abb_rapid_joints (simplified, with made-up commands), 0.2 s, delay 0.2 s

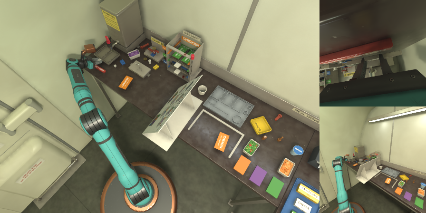R joints -57 30 75 -61 65 93, 726 698 909, 82 -19 -53, 22 97 0, 35. Base. Camera 75 -260 2041, 39 27 -88, 46 -88 -6
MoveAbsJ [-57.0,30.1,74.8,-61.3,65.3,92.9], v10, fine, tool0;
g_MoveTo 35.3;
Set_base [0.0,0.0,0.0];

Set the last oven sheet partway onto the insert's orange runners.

MoveAbsJ [-61.4,27.0,75.5,-60.4,70.1,92.9], v200, fine, tool0;
g_MoveTo 0.5;
Set_base [-0.1,-0.1,0.0];
